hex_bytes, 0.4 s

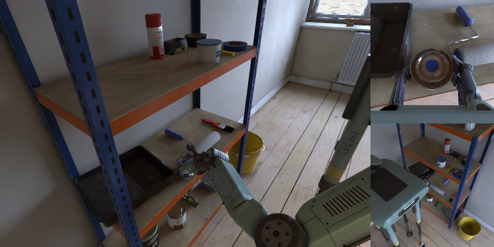R -32 684 717, -49 65 59, 77 0 64, 72. Camera 739, -2 54 84, 100 4 0

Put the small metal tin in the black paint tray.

A6C7A06588008008007A1
